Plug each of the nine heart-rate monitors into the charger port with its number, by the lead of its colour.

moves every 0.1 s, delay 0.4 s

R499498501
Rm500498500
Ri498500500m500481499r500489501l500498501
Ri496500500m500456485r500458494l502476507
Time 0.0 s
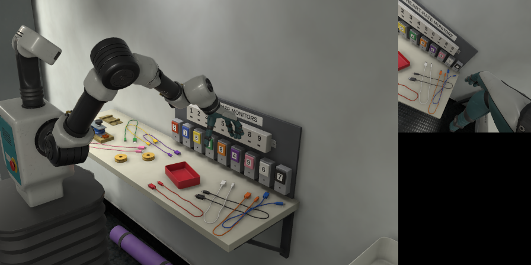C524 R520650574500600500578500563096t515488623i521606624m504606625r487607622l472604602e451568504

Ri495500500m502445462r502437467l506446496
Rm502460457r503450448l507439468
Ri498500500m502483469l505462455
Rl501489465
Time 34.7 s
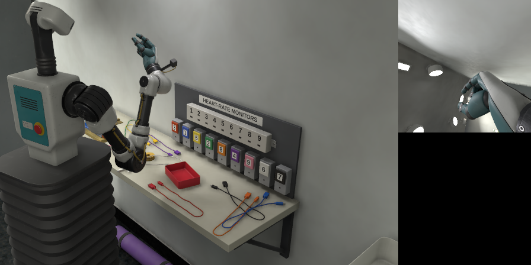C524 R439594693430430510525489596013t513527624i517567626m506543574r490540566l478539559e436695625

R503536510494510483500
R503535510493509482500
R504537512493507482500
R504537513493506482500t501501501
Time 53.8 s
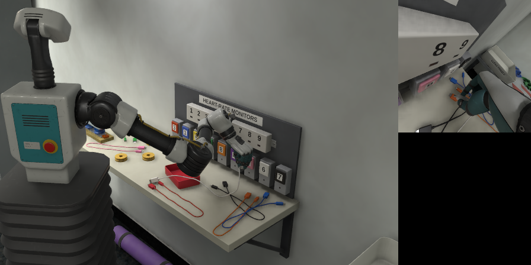C524 R548712641503600503588499453001t516535624i516557625m507545563r490543556l478542551e497668574

R510522494515510490500
R509520496515509492500
R508517498514507494500
R507515499513505496500
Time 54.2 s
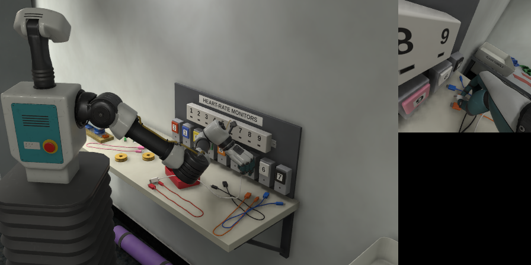C524 R553719637524596514579489439001t516535624i516557625m507545563r490543556l478542551e494673570

R506513499511504497500
R503508499508503497500
hold
hold
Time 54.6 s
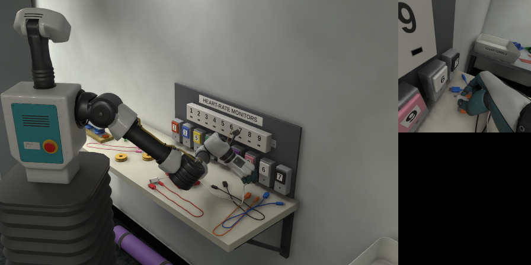C524 R558727636536589529570495429001t516535624i516557625m507545563r490543556l478542551e491677567

hold
hold
R497494501496498502500
R495489502492496503500
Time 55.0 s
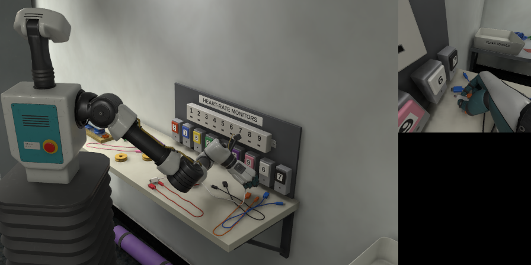C524 R560730636540585536567500426001t516535624i516557625m507545563r490543556l478542551e490678565

R493486503490494504500
R493486503490494504500
R492485504490493505500
R492485504489493506500
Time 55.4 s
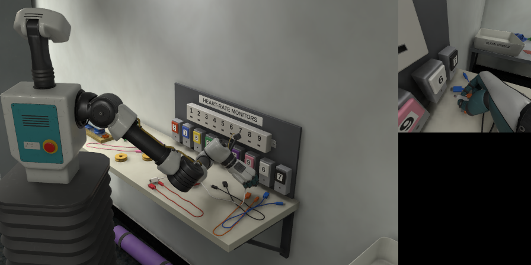C524 R559729636538586534569499427001t516535624i516557625m507545563r490543556l478542551e490678565

R491483505488491507500
R490482505488490508500
R489481506488489509500
R488481506488488510500
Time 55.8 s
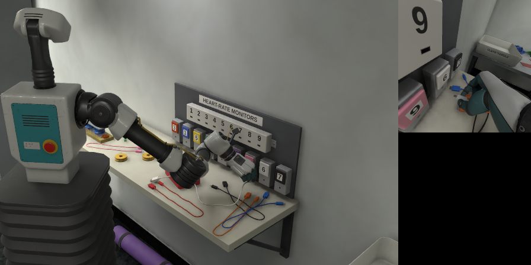C524 R556724637529592524575494434001t516535624i516557625m507545563r490543556l478542551e492675567

R488482507489488512500
R488484507490487512500
R487485507491487513500
R487488507492487514500
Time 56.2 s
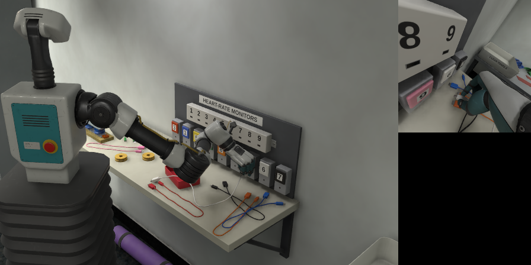C524 R552718639515598512584493447001t516535624i516557625m507545563r490543556l478542551e495672569

R487488507493487515500
R486489507495486515500
R486490508497486515500
R486490508497486515500
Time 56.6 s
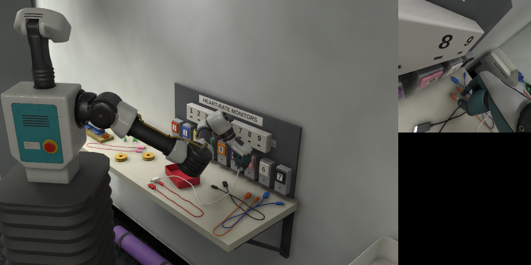C524 R546712641497600499593502463001t516535624i516557625m507545563r490543556l478542551e498668573

R485490508498487516500
R484489508500486516500
R484488508501486516500
R485487508502486515500t501515495i503485494
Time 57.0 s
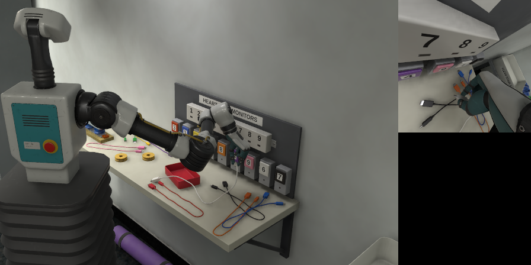C524 R541709644477597491596520480001t516535624i516557625m507545563r490543556l478542551e500664576

R484487508503487515500t500513496i502486495
R484486508504487515500
R484484508505487516500
R483483507506488516500t501513495
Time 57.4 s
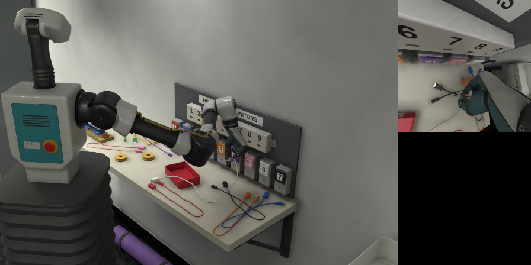C524 R535705647461591485592539497001t516535624i516557625m507545563r490543556l478542551e501660578

R483482507506488515500
R483482506506488515500t502515495i503485494
R482481506507488515500t502513496i503486495
R481480505508488516500
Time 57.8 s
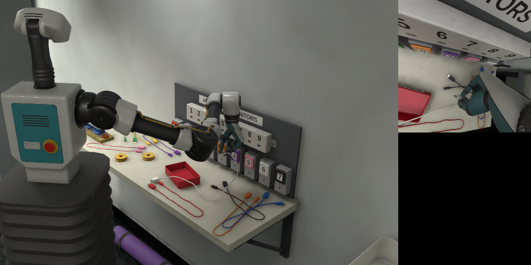C524 R528699650444580480579559518001t515535624i516557625m507545563r490543556l478542551e503657580

R481479504509489515500
R480479504509490516500i501486494
R480478504509490516500t502515495i501485493
R479477504510490516500t502513495i501486494
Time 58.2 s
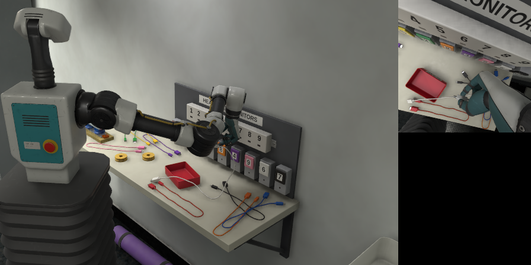C524 R520692653432569476560571536001t516535624i517557626m507545563r490543556l478542551e504653582

R479476503510491516500i502487495
R479474502510492516500t502515495i502485494
R478472502510492516500t502514496i502487495
R477470502510492516500t502515495i502485494
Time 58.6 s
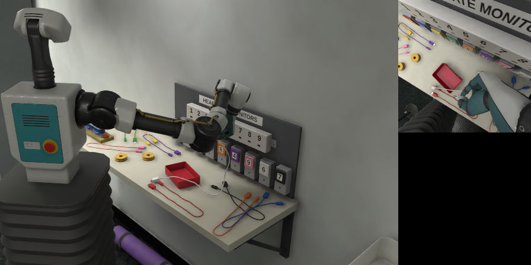C524 R513683655422556474537576553001t516535624i516556625m507545563r490543556l478542551e506649582

R475469502510492517500t502514496i502487495
R474467502509492517500t503517494i503484493
R472463502509493517500t503520493i504481492
R469460502509493517500t503523491i504478490
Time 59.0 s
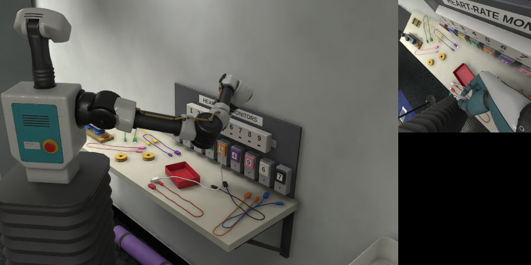C524 R505674656415544471517574565001t516535624i516556625m507545563r490543556l478542551e507645581

R466456501508492517500t503525489i501475487
R463454501506491515500t507527487i498472484
R461453501505491513500t509528487i502470484
R459453501505492511500t510529486i504471484
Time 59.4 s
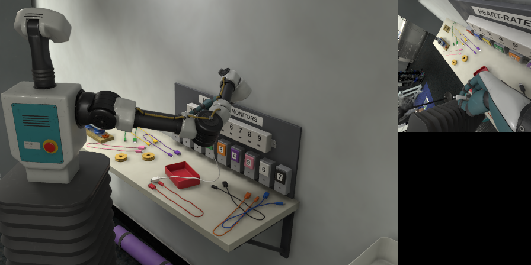C524 R494659657410526466490564576000t516536624i524556625m507545563r490543556l478542551e507644582

R458454501505493510500
R458455502506493509500
R457457505506494509500
R456458508507496509500t503529487i506471485
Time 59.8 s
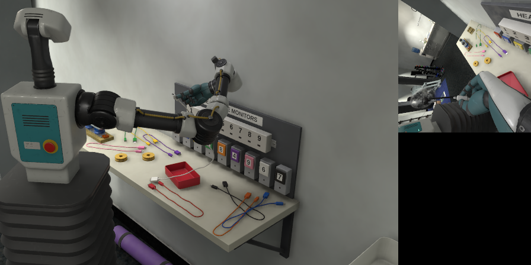C524 R481643657410513458471555579000t513536624i517556625m507545563r490543556l478542551e507643584

R454460512507497510500
R453462515507498512500t500526489i505474487
R453466520506499513500t500527488i506473486
R453469523505500515500t500528487i506471485
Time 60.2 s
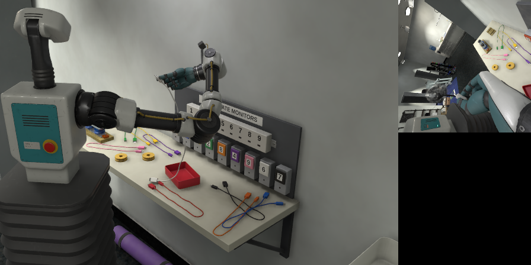C524 R463623659414505449456542579000t520536624i516556625m507545563r490543556l478542551e505645590

R453473527504501517500
R453477530502502518500i506471484
R455480531501503519500
R459484530499503518500
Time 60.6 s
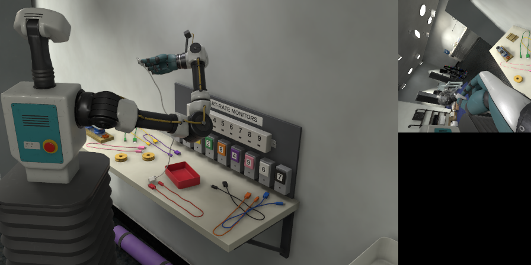C524 R447610664415498447448529581000t520536624i516556625m507545563r490543556l478542551e498652604

R467487525498503516500
R476491518498503512500
R487495509499502507500
Rt498522491i504477489m500500499
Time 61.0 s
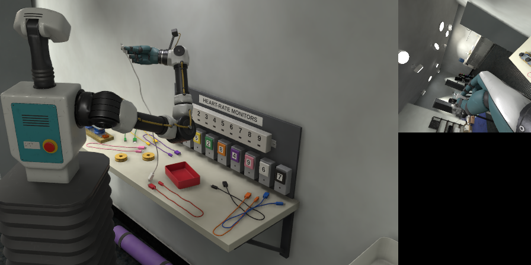C524 R427599678418477448445510583000t519536624i516556625m507545563r490543556l478542551e484662620

R499499499t497513495i503485494r500500499
Rt497512496i502486495
hold
Rt501513496
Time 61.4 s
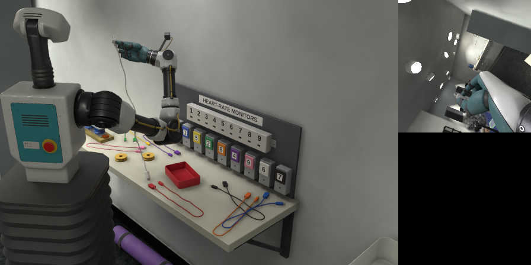C524 R419596685421464450445504584000t519536624i516556625m507545563r490543556l478542551e471668628

hold
R497499498
R497499498
hold
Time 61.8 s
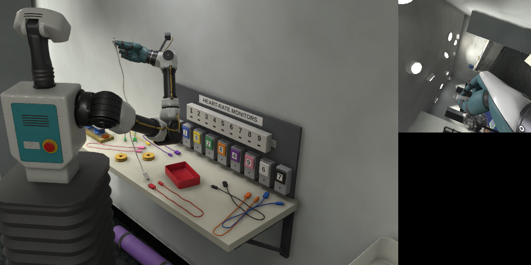C524 R419596685421464450446504584001t515535624i516556625m507545562r490543555l478542550e471668628

hold
hold
Rt503514495i502487495m500500501r500500501
R497498501
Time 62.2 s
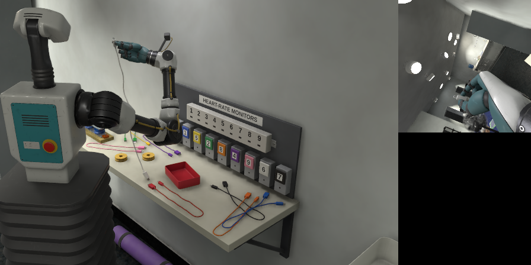C524 R419596685421464450446504584001t515535624i516556625m507545562r490543555l478542550e471668628

R491498507
R485498514
R480498519
R480499520
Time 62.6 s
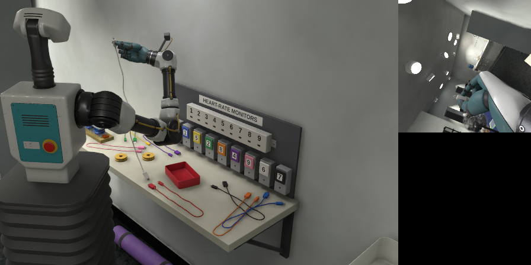C524 R419596685421464450446504584001t516535624i516556625m507545562r490543556l478542550e471668628

R481499519
R485498516
R491498508
hold
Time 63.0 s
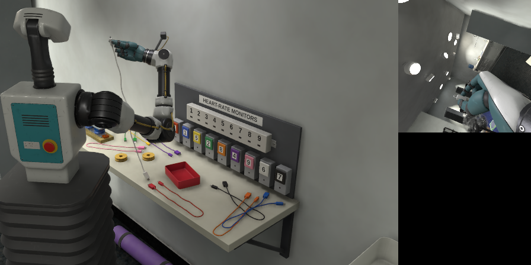C524 R414596691421464450445504584001t516535624i516556625m507545563r490543556l478542551e464668633

R498499499
hold
R498498499
hold
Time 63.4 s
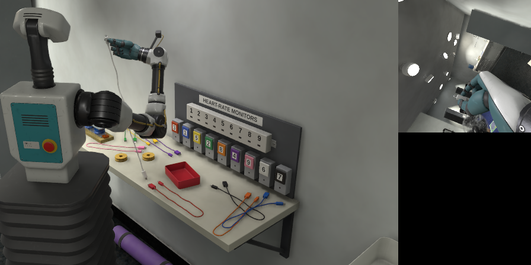C524 R409596697421464450445504584001t516535624i516556625m507545563r490543556l478542551e456667638

R503498492501500497500
R511498481502498493500
R521500468502497488500
R527502459502496484500
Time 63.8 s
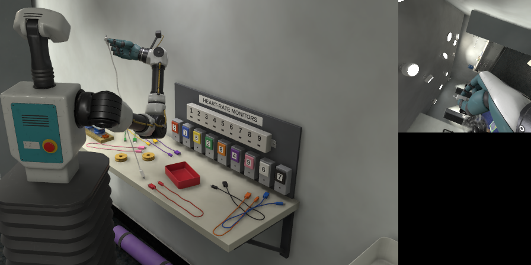C524 R409596697421464450446504584001t516535624i516556625m507545563r490543556l478542551e456667638

R532506456501497481500t502517494i503484493
R534510457499497480500t502520492i503481491
R535516461496498481500t502523491i504478490
R537522465494499481500t503526489i505476488
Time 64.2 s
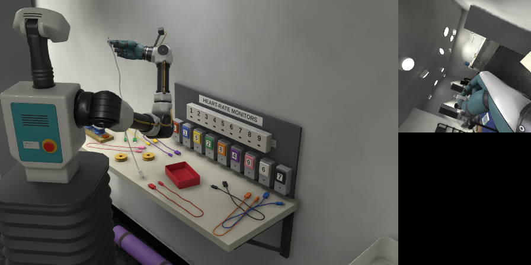C524 R415597688419474448444509583001t516535624i516556625m507545563r490543556l478542551e463665635

R540528470491500483500t504529487i506473486
R541531474489500485500t504530486i506471485
R541534479487501488500
R541537483486502490500
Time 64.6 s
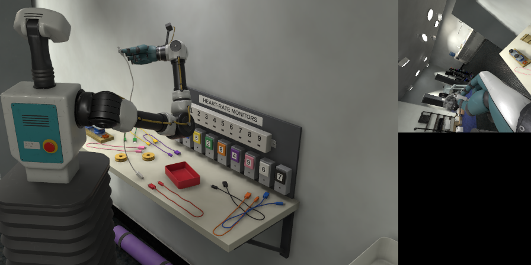C524 R429603672416494446447526580000t516535624i516556625m507545563r490543556l478542551e483659623

R541539487486503493500
R541540489487504495500
R542540491488505497500
R542540493490506497500
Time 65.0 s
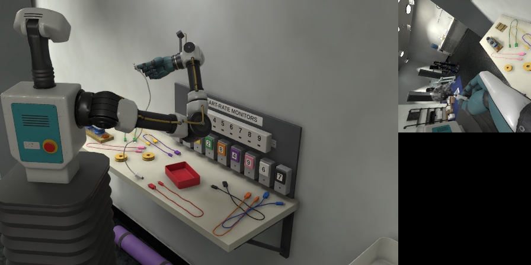C524 R446617662415502448455548575000t516536624i516556625m507545563r490543556l478542551e497653605

R542540495491507497500
R541540496493508497500
R540540496494509496500
R539540495496508493500
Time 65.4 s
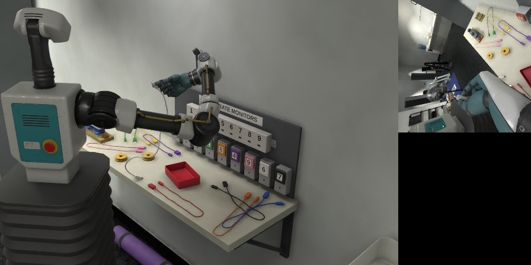C524 R463633658412497453462564567000t516536624i516556625m507545563r490543556l478542551e504648590

R538542495496508490500t503525489i505475487r500500499
R536542495495507487500t504527488i506472486
R533541495494507484500t504529486i506471484
R529538495493506482500
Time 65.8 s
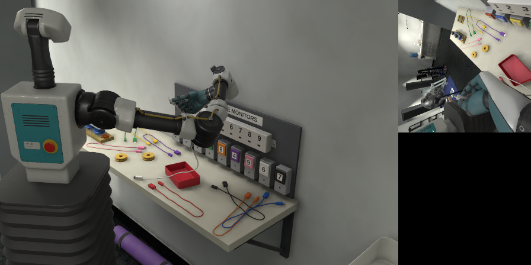C524 R480650657407497464473572564000t516536624i516556625m507545563r490543556l478542551e507644582

R526533494492505482500
R523529494492505481500
R521526495492505481500
R520523496491505481500
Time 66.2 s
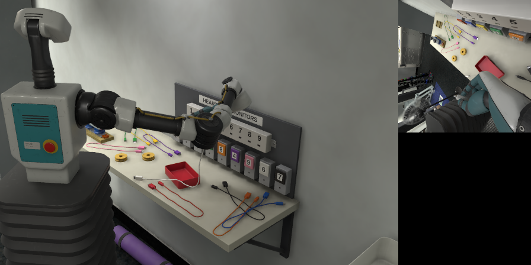C524 R493666655404510472490578561000t516536624i516556625m507545563r490543556l478542551e507645580

R518522496491505483500
R517519496492505484500
R514516496493504485500t503525489i505474487
R512513496494504487500t502517494i503482492m500500499
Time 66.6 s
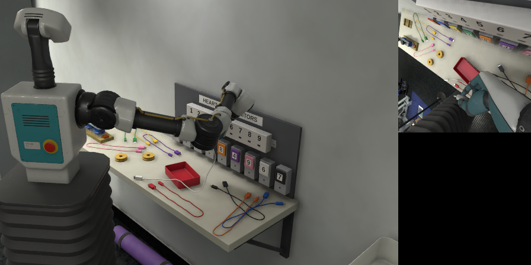C524 R505681653408533477518584551000t516536624i516556625m507545563r490543555l478542551e507645579

R510510496494504489500t502512496i502487495
R510509496494504489500
R507506498496503492500
R503503499
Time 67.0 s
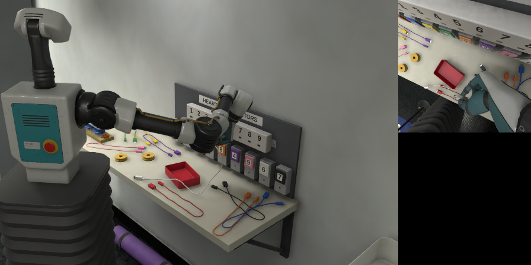C524 R511689652415548478537584540000t516536624i516556625m507545563r490543555l478542551e506648579

hold
R498498499500500499500
R498498499
hold
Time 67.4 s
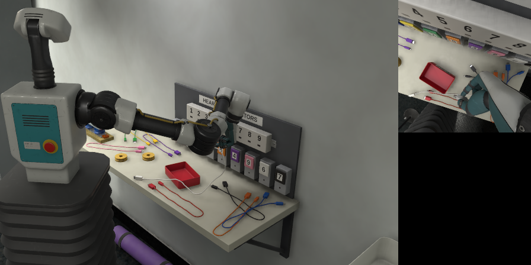C524 R516693651421558478550580532001t516535624i516556625m507545562r490543555l478542551e505650580

hold
hold
hold
R499498500
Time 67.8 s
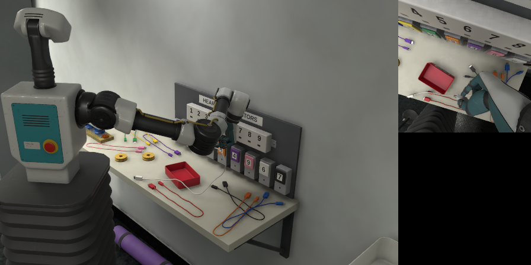C524 R516694651422559479551580532001t516535624i516556625m507545562r490543555l478542551e505650579

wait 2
R500499499
R504502498498502496500
R508506497496505491500
R510509496495506488500
R511510495495506488500
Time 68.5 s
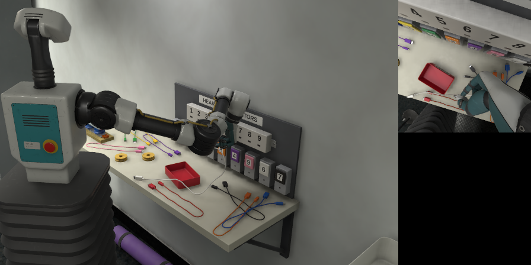C524 R516694651422559479551580531001t516535624i516556625m507545562r490543555l478542551e505651580

R512510495495506487500
R513510495494507486500
R514511494494509484500
R514511493494510484500t502515495i503485494m499500501
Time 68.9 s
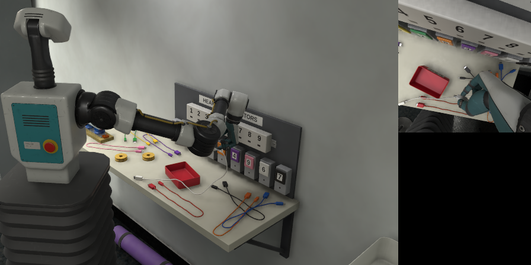C524 R520696650427565480560576525001t516535624i516556625m507545562r490543555l478542551e505652579

R514510492495510483500t501513496i502487495
R514510492496511483500
R513509492497511483500
R513508492497511483500
